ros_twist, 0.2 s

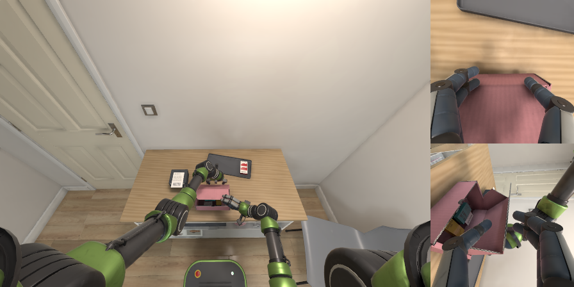R 441 -57 188, 46 87 -16, 2 17 99, 36, tips 0 -27 146, 12 26 147, -12 25 147. L 607 -13 86, 18 1 -98, -12 -99 -3, 77, tips 0 47 145, 12 -47 147, -12 -47 147. Base. Camera 113 -1 1032, 67 -1 -75, -1 -100 0

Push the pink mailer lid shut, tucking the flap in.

right_twist: {linear: {x: -0.055, y: -0.003, z: 0.057}, angular: {x: 0.05, y: 0.61, z: -0.13}}
right_gripper: {position: 0.036}
right_thumb: {thumb_x: 0.000, thumb_y: 0.000, thumb_z: 0.000}
right_index: {index_x: 0.000, index_y: 0.000, index_z: 0.000}
right_middle: {middle_x: 0.000, middle_y: 0.000, middle_z: 0.000}
left_twist: {linear: {x: 0.000, y: 0.000, z: 0.000}, angular: {x: 0.00, y: 0.00, z: 0.00}}
left_gripper: {position: 0.078}
left_thumb: {thumb_x: 0.000, thumb_y: 0.000, thumb_z: 0.000}
left_index: {index_x: 0.000, index_y: 0.000, index_z: 0.000}
left_middle: {middle_x: 0.000, middle_y: 0.000, middle_z: 0.000}
cmd_vel: {linear: {x: 0.000, y: 0.000}, angular: {z: 0.00}}
